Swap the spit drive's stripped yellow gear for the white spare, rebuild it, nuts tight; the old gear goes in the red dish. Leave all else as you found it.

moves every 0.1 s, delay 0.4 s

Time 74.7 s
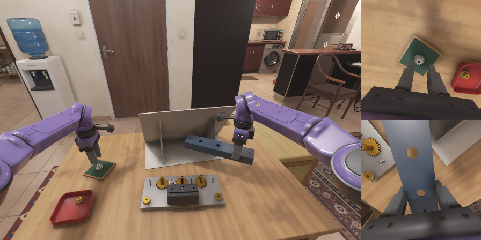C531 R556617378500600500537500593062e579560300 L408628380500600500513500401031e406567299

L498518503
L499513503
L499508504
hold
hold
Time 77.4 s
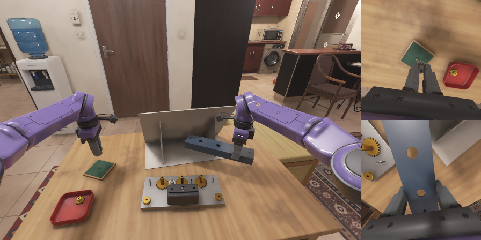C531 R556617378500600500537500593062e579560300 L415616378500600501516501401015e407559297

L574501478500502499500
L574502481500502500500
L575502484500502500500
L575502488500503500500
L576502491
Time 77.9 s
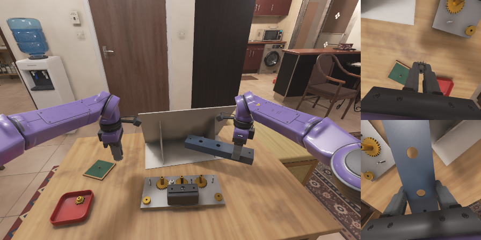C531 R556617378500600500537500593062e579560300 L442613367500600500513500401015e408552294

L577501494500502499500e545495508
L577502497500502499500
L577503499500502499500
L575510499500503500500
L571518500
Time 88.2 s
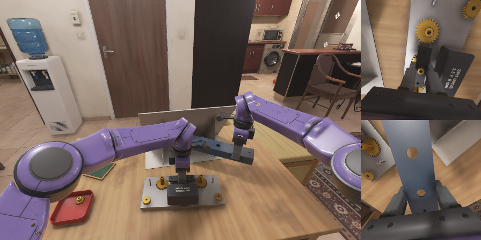C531 R556617378500600500537500593062e579560300 L500632358500600500505500400025e440562305

hold
hold
hold
hold
L500502501500500500511
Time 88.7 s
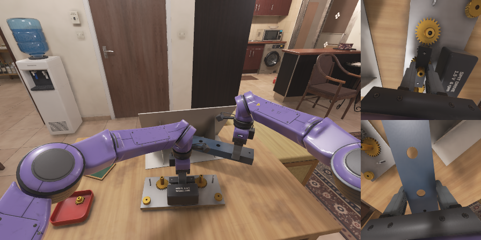C531 R556617378500600500537500593062e579560300 L500634358500600500505500400025e440563305

hold
hold
hold
L501501502
hold
L501495502
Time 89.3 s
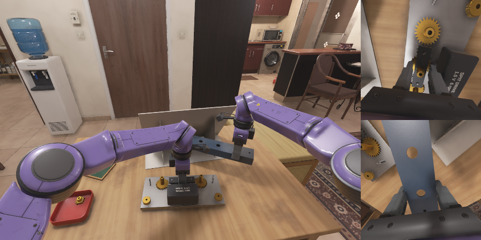C531 R556617378500600500537500593062e579560300 L500635358500600500505500400036e440563305

L500484502
L499473502500495500500
L497466501500487500500
L490466498500473500503
L481471494499458500500e478469487
L471479491499447500500e469470486
L465487489499440501500
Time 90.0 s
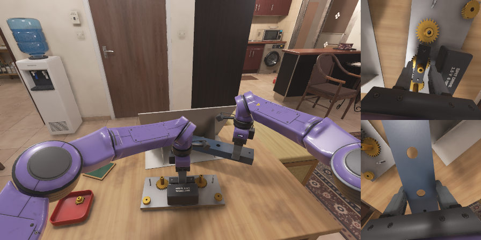C531 R556617378500600500537500593062e579560300 L500630358500600500507500400036e440561304

L461494488500437501500
L457499486500436501500
R494500500500499500500 L453502485500436500503
R485500495500496500500 L450503483500436500500
R469499487501492500500 L449503483500435500500
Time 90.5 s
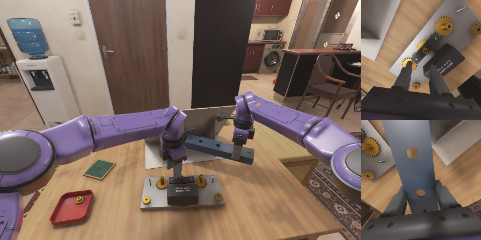C531 R556617378500600500537500593062e579560300 L491620355500600500562500421039e433553301

R454498479501487501500 L449503483500435500500
R442498473500483501500e502477489 L449503483499436500500
R435498470500481501500e495477491 L449503483499436500500
R434501469499480501500 L454503484499442500503
R437504471500479501500 L461503487499451501500
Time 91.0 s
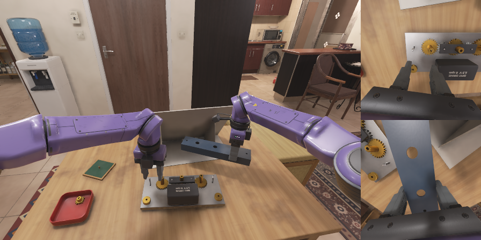C531 R551617375500600500533500594062e579558299 L472620349500600500600500495042e416548295

R448509475500481501500 L472503490499464501500
R462515482500484501500 L481502494500475501500
R476521489500490501500 L489502497500485501500
R487528496500494501500
R494530499
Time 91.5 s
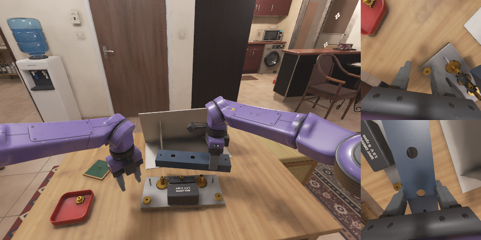C531 R527617363500600500508500600062e575553298 L455621342500600500575500567045e401546286

R498530501
R499524502
R500518502
R500511502
hold
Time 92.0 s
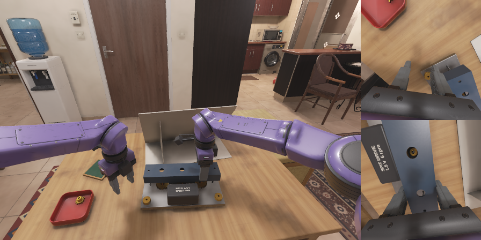C531 R519626359500600501496499600062e573555300 L451621341500600500562500579045e397545283

hold
R499501501499500500500
hold
hold
R500501502
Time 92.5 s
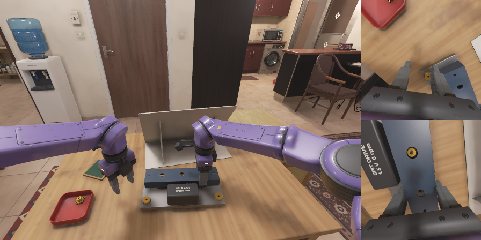C531 R519631359500600501495499600062e573558301 L451621341499600500562500579045e398545283

R500502502
R500503501
R500504501
R500505501
R500506502
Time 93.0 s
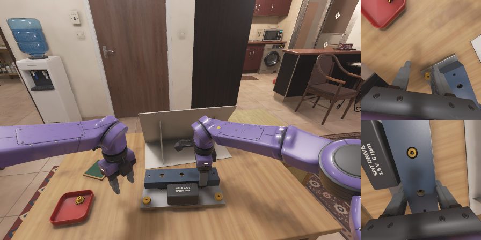C531 R519631359500600500495500600062e572558301 L451621341499600500562500579045e398545283

R500506502
R500506502
R499505502
R499506502
R499506502
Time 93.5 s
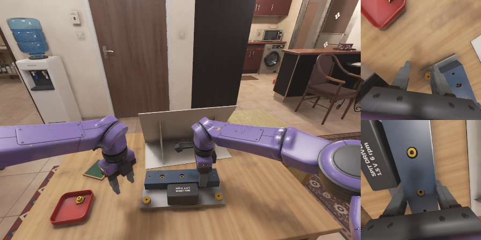C531 R519633359500600500495500600062e573559301 L451621341499600500562500579045e398545283

R500507502
R500507502
hold
hold
hold
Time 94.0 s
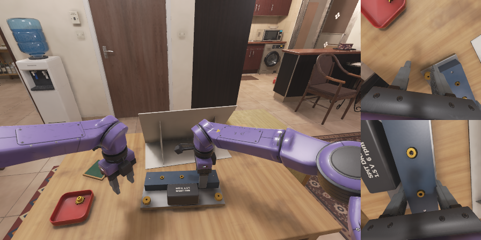C531 R519635359500600500495500600062e573560302 L451621341499600500562500579045e397545283

hold
R500502502500500500514 L510503500
L521505499
L536508497
R500501501 L544509497500499499500e521493510
R500493501 L542509497
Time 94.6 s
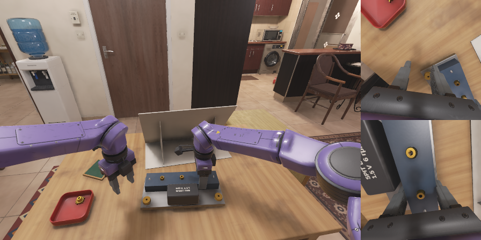C531 R519636359500600500495500600062e573560302 L451621341499600500562500579045e398545283

R500483501500500500497 L533507498
R502471498 L522505498
R506465493500500500485 L513504499
R516470481
R525480470499501500491 L504501501
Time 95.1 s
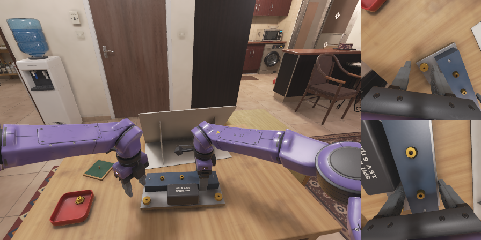C531 R519636359500600500495500600076e573560302 L462623340500600500561500579045e404545287

R530492464
R530498464499501500496
R524502471
R518503479
R512503487
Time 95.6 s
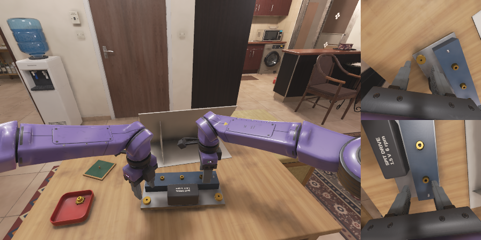C531 R523625354500600500495500600049e579553297 L468624339500600500561500579045e408545289

R507503492
R504502496
hold
hold
hold
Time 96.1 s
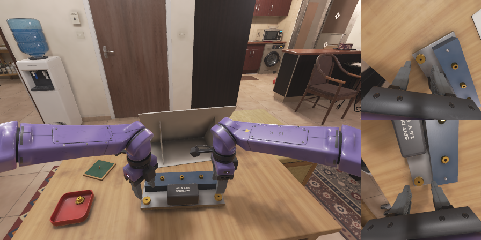C531 R532624343500600500496500600045e591550290 L469624339500600500561500579045e408545290

hold
R500511502500501500495 L500512502499501500495
R500521502500501500492 L500522501499501500492
R501531502 L500531501
R501534502 L500534501
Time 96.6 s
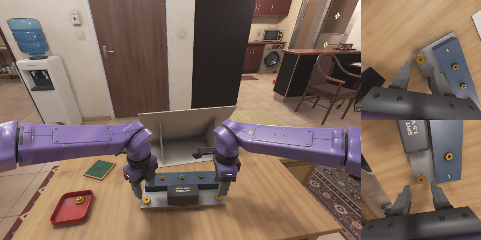C531 R533624342500600500496500600045e592550290 L469624339500600500561500579045e408545290

R501532502 L500532502
R500527501 L500528501
R500521501 L500522501
R499515501 L500515501
L500509501
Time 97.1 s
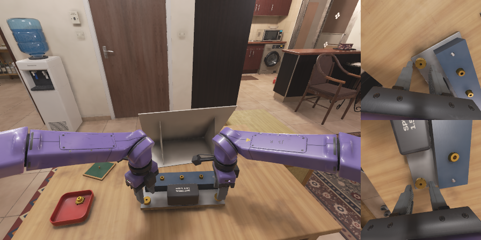C531 R533633342500600500497500600037e592553291 L469632339500600499562500579037e408548292

R500505502
hold
R500502502500500500463 L501502502500500500463
hold
hold
